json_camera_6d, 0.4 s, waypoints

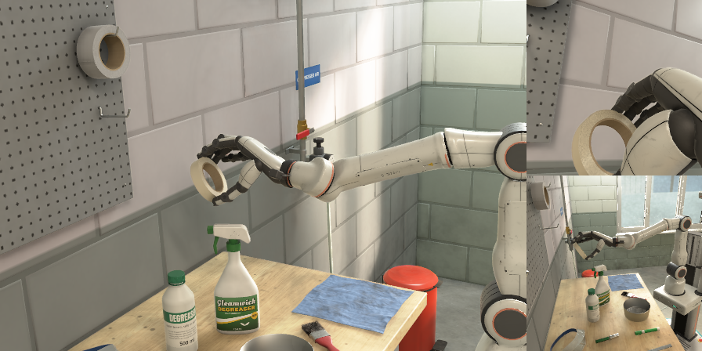R -123 4 1592, -80 45 39, -29 -87 40, 103, tips 20 6 177, 30 129 178, 6 131 178, -18 124 173, -39 127 155. Camera 798, -4 -96 -28
{"arm": {"position": [-0.123, 0.004, 1.592], "rotation": [-0.519, -0.212, -0.828, -0.288, -0.868, 0.403], "gripper": 0.103, "thumb": [0.020, 0.006, 0.177], "index": [0.030, 0.129, 0.178], "middle": [0.006, 0.131, 0.178], "ring": [-0.018, 0.124, 0.173], "little": [-0.039, 0.127, 0.155]}}

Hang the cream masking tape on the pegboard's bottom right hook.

{"arm": {"position": [-0.193, -0.061, 1.479], "rotation": [-0.423, -0.434, -0.795, 0.112, -0.896, 0.429], "gripper": 0.088, "thumb": [0.022, 0.038, 0.175], "index": [0.029, 0.110, 0.178], "middle": [0.006, 0.118, 0.177], "ring": [-0.018, 0.125, 0.173], "little": [-0.039, 0.127, 0.155]}}
